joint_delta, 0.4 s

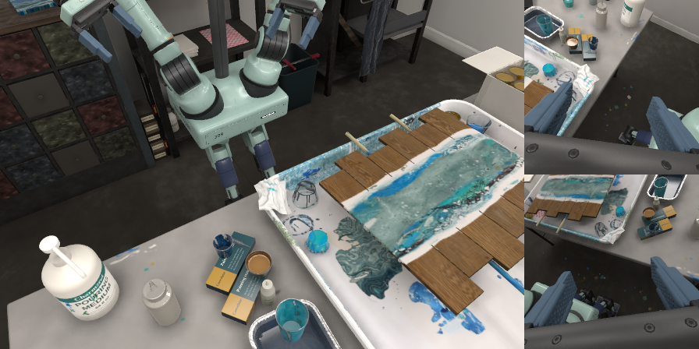R joints 6 -39 -20 93 15 90 122, 149 -349 469, 60 43 -68, 49 -87 -12, 94. L joints -24 -19 2 111 18 57 123, 259 32 412, 27 -71 -65, -94 -34 -2, 94. Torso joints 308. Camera 999 -472 853, -60 33 -73, 52 85 -4

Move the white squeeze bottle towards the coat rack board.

R543575558526476352521500 L423502444497470496159500
